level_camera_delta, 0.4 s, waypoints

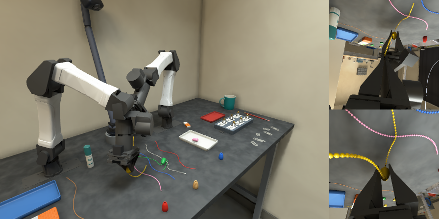R -136 428 520, -6 97 -25, 97 -1 -26, 19. L -132 329 628, -27 63 -73, 93 -5 -38, 3. Camera 476, -1 36 93, 100 2 0

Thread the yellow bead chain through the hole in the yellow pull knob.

R472520468470506507498 L473595528528512489499
